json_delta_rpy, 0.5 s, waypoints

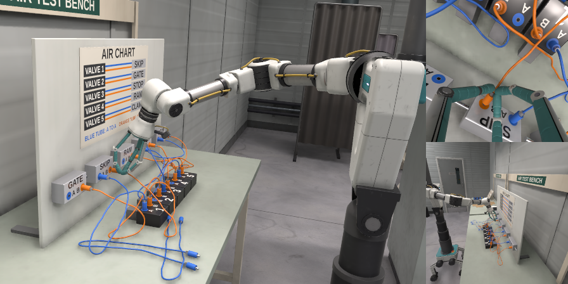R 736 -224 142, 38 0 -92, -3 100 -1, 2, tips 0 -11 199, 1 2 199, -8 5 198. Base. Camera 183 948 607, 21 -94 -26, -97 -23 7

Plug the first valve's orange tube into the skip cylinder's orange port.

{"arm": {"position": {"x": 2.7, "y": 0.0, "z": -0.3}, "rotation": {"roll": -0.2, "pitch": -2.6, "yaw": 0.0}, "grip": 0.03, "thumb": {"thumb_x": 0.0, "thumb_y": 13.3, "thumb_z": -5.1}, "index": {"index_x": -16.1, "index_y": -11.0, "index_z": -8.2}, "middle": {"middle_x": 14.4, "middle_y": -9.2, "middle_z": -6.2}}}
